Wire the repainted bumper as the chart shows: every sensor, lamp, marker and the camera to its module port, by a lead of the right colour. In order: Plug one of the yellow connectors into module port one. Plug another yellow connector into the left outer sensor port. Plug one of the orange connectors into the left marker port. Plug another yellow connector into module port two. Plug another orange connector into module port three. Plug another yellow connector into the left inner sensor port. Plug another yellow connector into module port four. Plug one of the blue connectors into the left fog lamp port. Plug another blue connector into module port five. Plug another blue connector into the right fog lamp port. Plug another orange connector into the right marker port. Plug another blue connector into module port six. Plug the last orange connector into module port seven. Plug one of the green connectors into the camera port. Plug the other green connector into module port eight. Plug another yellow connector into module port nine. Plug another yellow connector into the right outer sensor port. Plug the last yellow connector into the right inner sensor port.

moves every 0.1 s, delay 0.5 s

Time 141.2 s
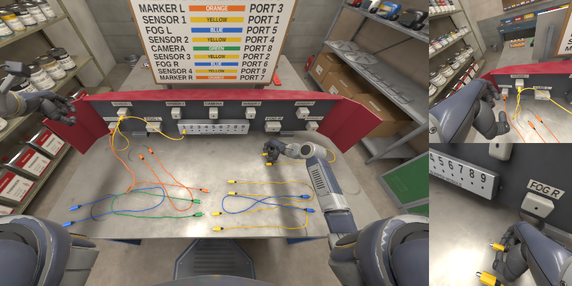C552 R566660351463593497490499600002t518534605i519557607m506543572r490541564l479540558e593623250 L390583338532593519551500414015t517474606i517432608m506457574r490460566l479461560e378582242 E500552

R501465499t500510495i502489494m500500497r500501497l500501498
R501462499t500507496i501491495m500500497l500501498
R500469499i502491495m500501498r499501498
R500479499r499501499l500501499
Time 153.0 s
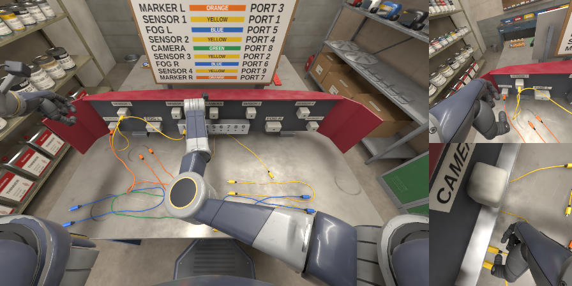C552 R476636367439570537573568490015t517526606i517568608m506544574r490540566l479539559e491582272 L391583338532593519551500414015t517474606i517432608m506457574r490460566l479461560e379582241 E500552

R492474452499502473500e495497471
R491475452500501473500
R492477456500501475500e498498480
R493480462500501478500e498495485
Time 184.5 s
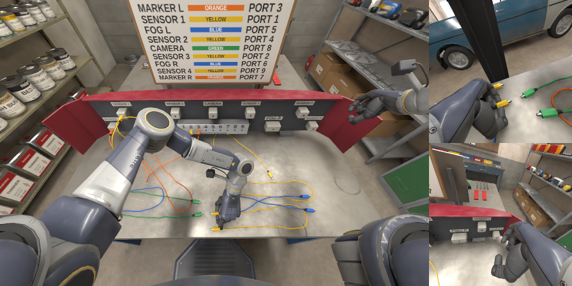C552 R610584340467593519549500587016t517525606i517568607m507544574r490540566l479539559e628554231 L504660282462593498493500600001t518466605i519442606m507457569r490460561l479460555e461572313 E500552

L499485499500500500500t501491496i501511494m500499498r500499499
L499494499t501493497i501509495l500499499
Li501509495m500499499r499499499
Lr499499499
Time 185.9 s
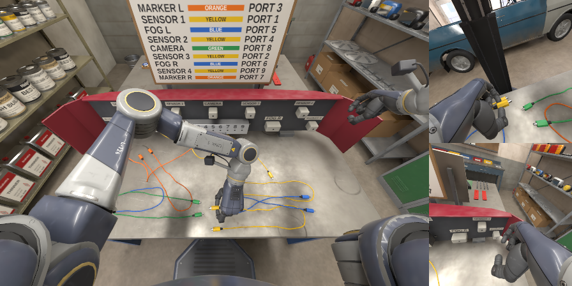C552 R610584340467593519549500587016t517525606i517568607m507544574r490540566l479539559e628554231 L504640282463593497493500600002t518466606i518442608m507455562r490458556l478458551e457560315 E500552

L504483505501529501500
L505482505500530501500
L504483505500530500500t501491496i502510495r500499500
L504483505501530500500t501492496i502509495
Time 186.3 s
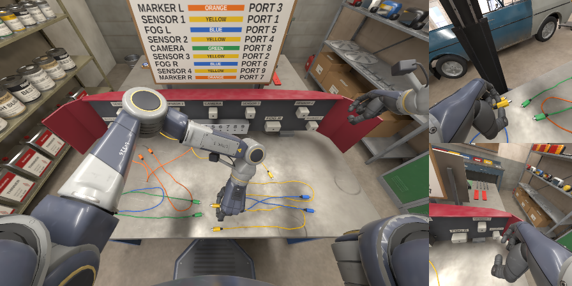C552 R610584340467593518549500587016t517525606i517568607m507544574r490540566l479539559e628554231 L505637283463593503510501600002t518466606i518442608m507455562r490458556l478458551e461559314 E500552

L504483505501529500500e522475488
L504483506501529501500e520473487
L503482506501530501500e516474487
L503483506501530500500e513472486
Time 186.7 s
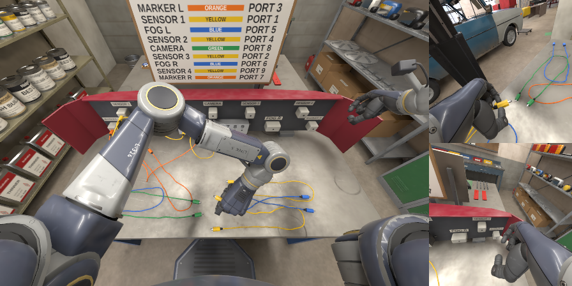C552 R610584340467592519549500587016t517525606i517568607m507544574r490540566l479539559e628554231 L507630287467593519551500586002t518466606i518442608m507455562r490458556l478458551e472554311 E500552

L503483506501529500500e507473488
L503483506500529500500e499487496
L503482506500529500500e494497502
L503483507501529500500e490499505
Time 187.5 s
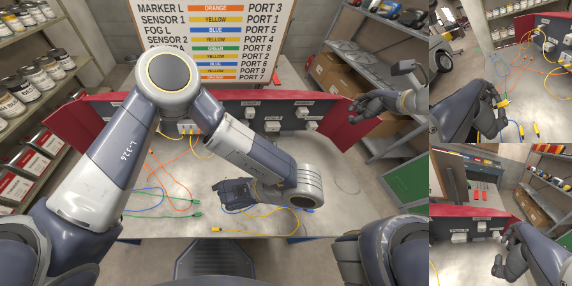C552 R610584340467592519549500587016t517525606i517568607m507544574r490540566l479539559e628554232 L512615294495592538599500513002t518466606i519442608m507455562r490457556l478458551e483535303 E500552

L504482508501529499500e476493506
L504479508502528498500e472491505
L503478507502525498500e469495506
L502485503502515499500e481499504
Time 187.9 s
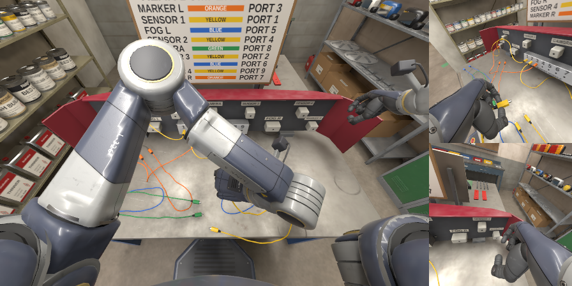C552 R610584340467592519549500587016t517525606i517568607m507544574r490540566l479539559e628554231 L515608297512592538595500469002t518466606i519442608m507455562r490457556l478458551e478534305 E500552

Lt501491496i502510494
L500499499t500492497i501509495
hold
Lt501492496
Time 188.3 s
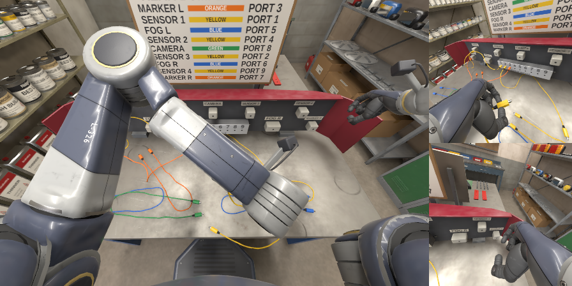C552 R610584340467592519549500587016t517525606i517568607m507544574r490540566l479539559e628554231 L518599301529591530573500432002t518466606i519442608m507455562r490457556l478458551e467530307 E500552

L499497499500501499500
L502480502502507496500e485500503
L506460506505513492500e472502505
L508447507507514489500e469503504
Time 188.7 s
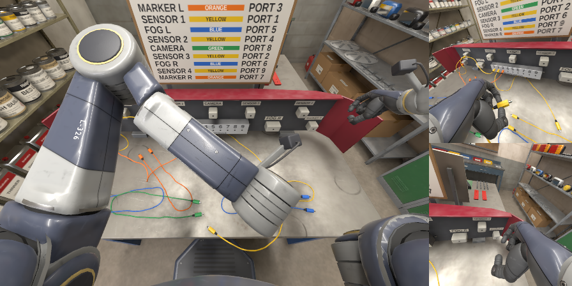C552 R610584340467592519549500587016t517525606i517568607m507544574r490540566l479539559e628554231 L518597301532590529567500426002t518466606i519442608m507455562r490457556l478458551e462530308 E500552

L510441507508512488500t501490495i502511494e472502503
L511439506508512487500t501488494i503512493e475502501
L511439506508512487500t501486492i503514491e478505501
L511439507508511486500t502484491i501516489e480503500
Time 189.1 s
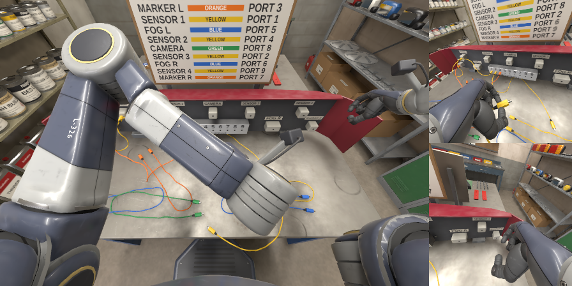C552 R610584340467592519549500587016t517525606i517568607m507544574r490540566l479539559e628554231 L520591302537588528562499421002t518466606i518442607m507455562r490457556l478458551e459530309 E500552

L510439507508511486500t503482490i498517489e483505501
L506441507509512485500t504482489i502518488e481510502
L502444506508513484500i503517489e475514502
L495448505508515481500e470525502
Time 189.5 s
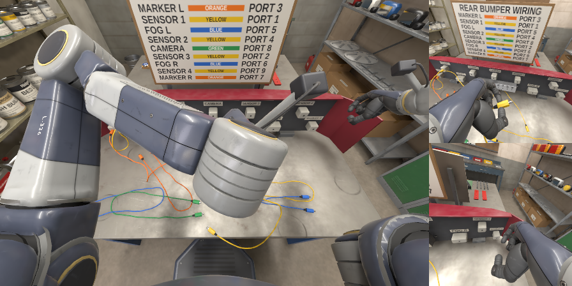C552 R610584340467592519549500587016t517525606i517568607m507544574r490540566l479539559e628554231 L525565306557577528545499411002t518466606i524443607m507455562r490457556l478458551e447531310 E500552

L488452505508516479500e465534501
L483455505508517478500e461540498
L480456504509518477500e470550498
L480456503509518476500
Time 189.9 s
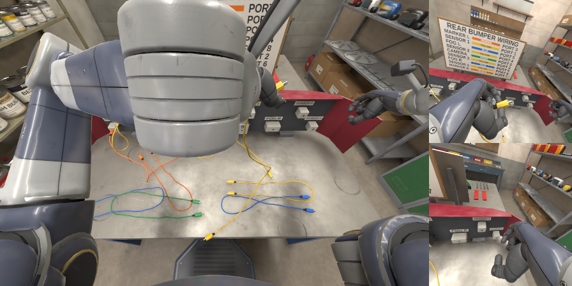C552 R610584340467592519549500587016t517525606i517568607m507544574r490540566l479539559e628555231 L530539309576560524529502404001t518466605i519443607m507455562r490457556l478458551e439533310 E500552

L481457503508518476500
L482457504508518477500
L482458504507518478500
L484460504506515480500
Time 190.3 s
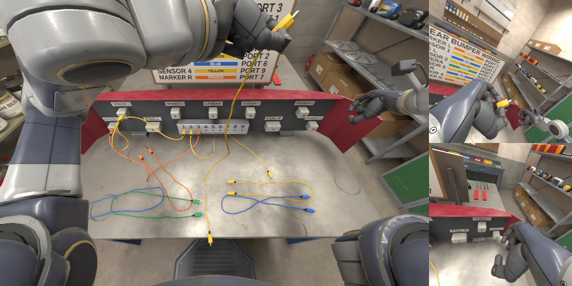C552 R610584340467592519549500587016t517525606i517568607m507544574r490540566l479539559e629554231 L526517311594532509507508401001t519465605i519443607m507455562r490457556l478458551e425545310 E500552

L488463503504511483500e517514504
L493467501502507488500e518501506
L497470499501504493500t502484491i504516490
L499474498500502496500t501488494i502512493r500500499
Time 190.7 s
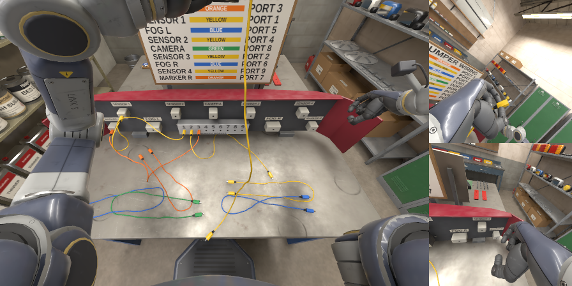C552 R611584340467593519549500587016t517525606i517568607m507544574r490540566l479539559e629555231 L518497312599499485485522404001t519465605i519443607m507455562r490457556l478458551e420566309 E500552

L499478498499501497500t501493497i502508496m500499499r500499499l500500499
L498484498499501497500
L498489499i496509495
Li499509495m500500501l501500501
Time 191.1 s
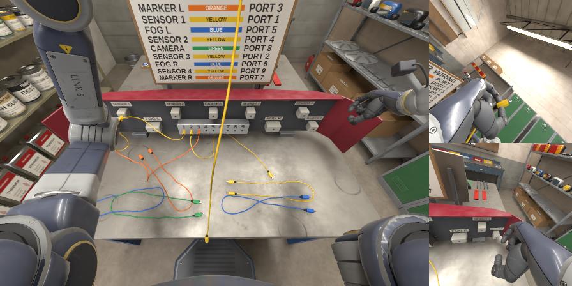C552 R611584340467593519549500587016t517525606i517568607m507544574r490540566l479539559e629555231 L514481313593480470477531408001t519465605i519443607m507455562r490457556l478458551e427572310 E500552

hold
hold
hold
hold
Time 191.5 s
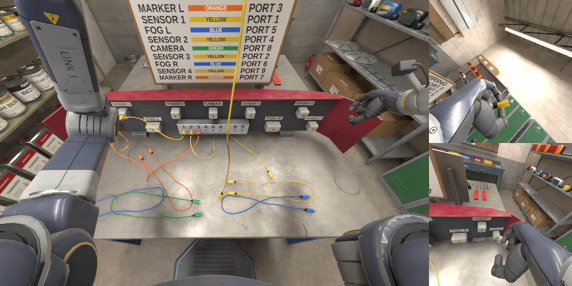C552 R611584340467592519549500587016t517525606i517568607m507544574r490540566l479539559e629555231 L514472313592476468476532408003t518466606i520442607m507454562r490456555l478458550e429565312 E500552

L498499497
hold
hold
hold
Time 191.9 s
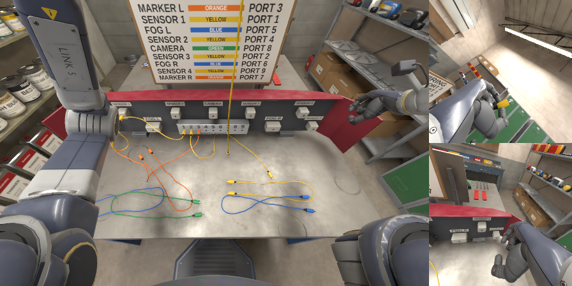C552 R611584340467593519549500587016t517525606i517568607m507544574r490540566l479539559e629555231 L514472313592476468477532408003t519466606i518442607m507454562r490456555l478458550e429564312 E500552

hold
hold
hold
hold
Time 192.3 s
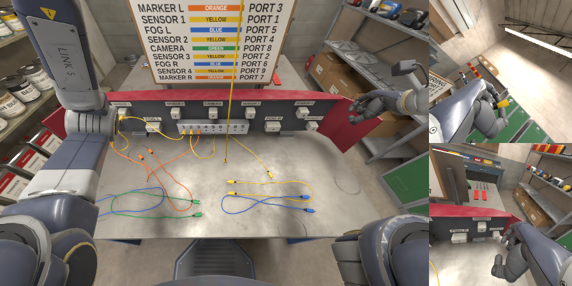C552 R611584340467593519549500587016t517525606i517568607m507544574r490540566l479539559e629555231 L514472313592476468477532408003t519466606i518442607m507454563r490456555l478458551e429564312 E500552

hold
hold
hold
hold
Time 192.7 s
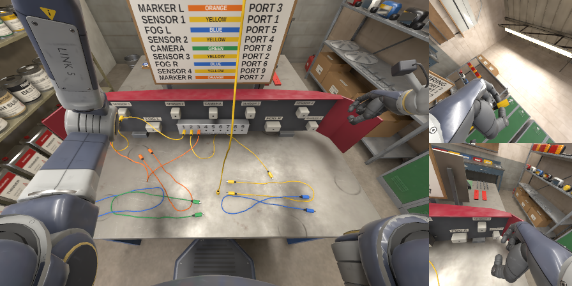C552 R611584340467593519549500587016t517525606i517568607m507544574r490540566l479539559e629555231 L514472313592476468477532408003t519466606i518442607m507454563r490456555l478458551e429564312 E500552

hold
hold
hold
hold
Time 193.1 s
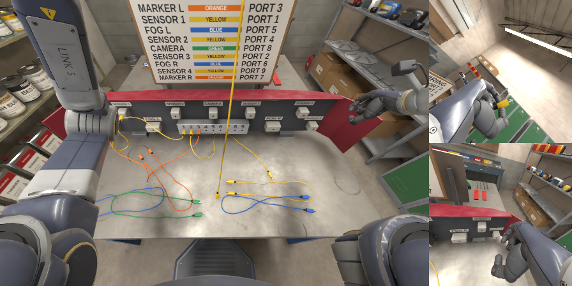C552 R611584340467593519549500587016t517525606i517568607m507544574r490540566l479539559e629555231 L514472313592476468477532408003t519466606i518442607m507454563r490456555l478458551e429564312 E500552

hold
hold
hold
hold
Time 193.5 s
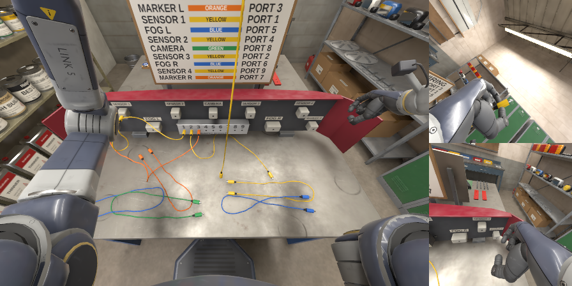C552 R611584340467593519549500587016t517525606i517568607m507544574r490540566l479539559e629555231 L514472313592476468477532408003t519466606i518442607m507454563r490456555l478458551e429564312 E500552

hold
hold
hold
hold
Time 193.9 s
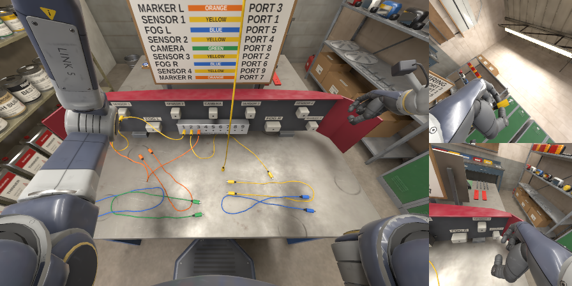C552 R611584340467593519549500587016t517525606i517568607m507544574r490540566l479539559e629555231 L514472313592476468477532408003t519466606i518442607m507454563r490456555l478458551e429564312 E500552

hold
hold
hold
hold
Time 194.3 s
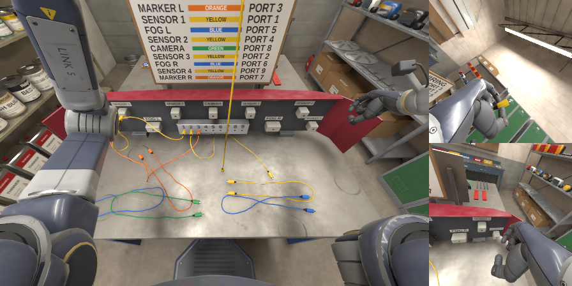C552 R611584340467593519549500587016t517525606i517568607m507544574r490540566l479539559e629555231 L514472313592476468477532408003t519466606i518442607m507454563r490456555l478458551e429564312 E500552

hold
hold
Lt500492496i502508496r500501500
hold
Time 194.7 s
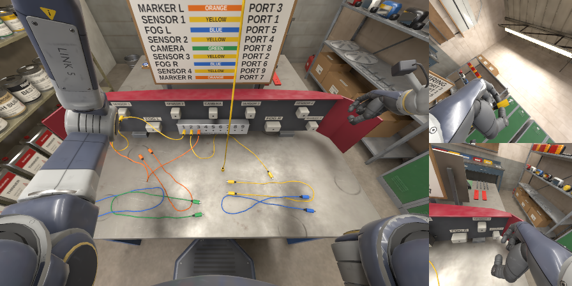C552 R611584340467593519549500587016t517525606i517568607m507544574r490540566l479539559e629555231 L514472313592476468477532408003t519466606i518442607m507454563r490456555l478458551e429564312 E500552

hold
hold
hold
hold
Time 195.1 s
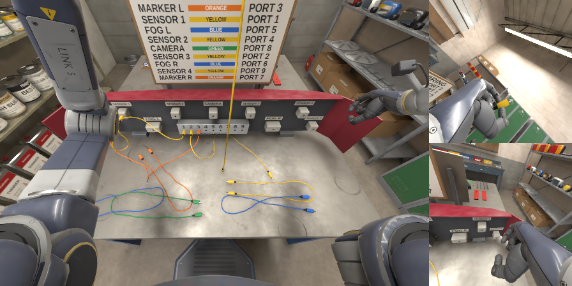C552 R611584340467593519549500587016t517525606i517568607m507544574r490540566l479539559e629555231 L514472313592476468477532408003t519466606i518442607m507454563r490456555l478458551e429564312 E500552

hold
L489481502500498500500
L479462506500495500500
L475456507500493500500
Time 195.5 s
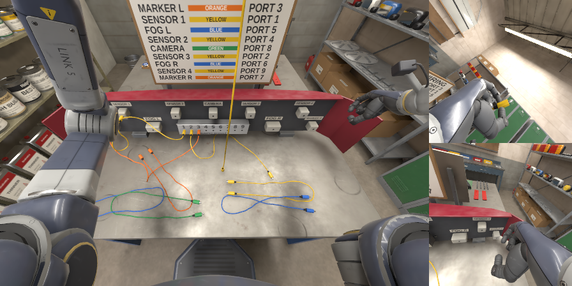C552 R611584340467593519549500587016t517525606i517568607m507544574r490540566l479539559e629555231 L514472313592476468477532408003t519466606i520442608m507454563r490457556l478458551e429564312 E500552

L476460507500493499500e496467496
L476475507500494499500
L477492507500494500500
L476499508500493500500
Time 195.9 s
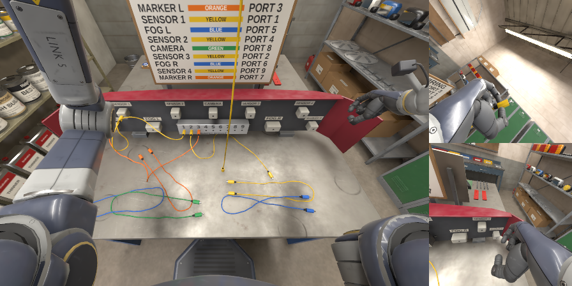C552 R611584340467592518549500587016t517525606i517568607m507544574r490540566l479539559e628555231 L511466314592476470479532408003t518466606i520442608m507454563r490457556l478458551e428562312 E500552

L476500508500494500500
L476499507500494499500
L477500507500494499500
L477501507500494500500
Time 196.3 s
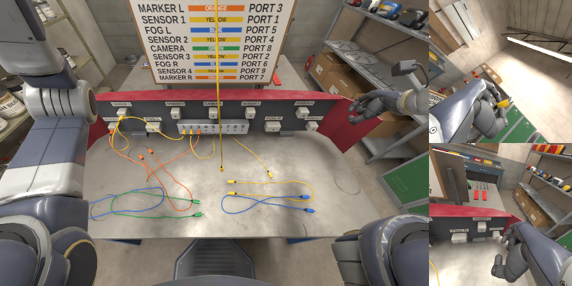C552 R611584340467592519549500587016t517525606i517568607m507544574r490540566l479539559e628555231 L501453318595475479488532406003t518466606i520442608m507454563r490457556l478458551e425548310 E500552

L477504507500494500500e490507496
L477517507500493500500e489518496
L477530507501493500500e486532495
L476536508500494500500e487538493
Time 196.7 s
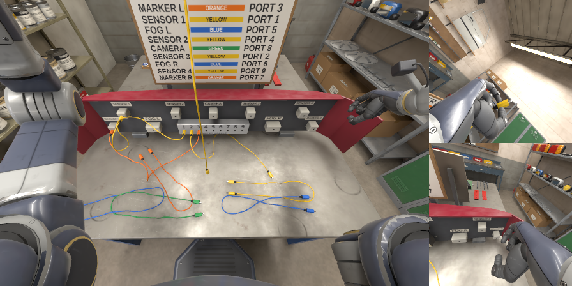C552 R611584340467593518549500587016t517525606i517568607m507544574r490540566l479539559e629555231 L491453323596475489497531405003t518466606i520442608m507454563r490457556l478458551e419549308 E500552

L479535506500495500500t501490494i501510494
L489525497500498501500t501487493i501512493
L500515485500502502500t502486492i502514492
L508515471499506503500i503513493
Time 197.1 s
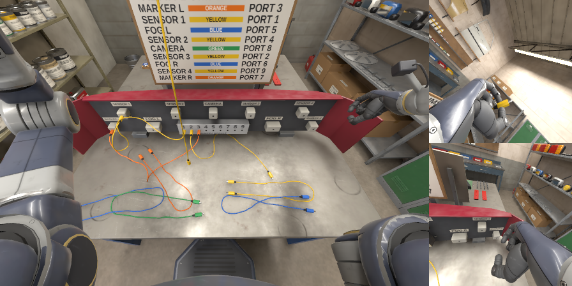C552 R611584340467592519549500587016t517525606i517568607m507544574r490540566l479539559e629555231 L482458327597475498506531405003t518466606i520442608m507454563r490457556l478458551e413553306 E500552

L510520461498508504500t501491496i502509496m500500499
L503526458497507506500e492513492
L492531461496504509500t500489495i502511494
L476535469495498513500t501487493i502513492m500501501
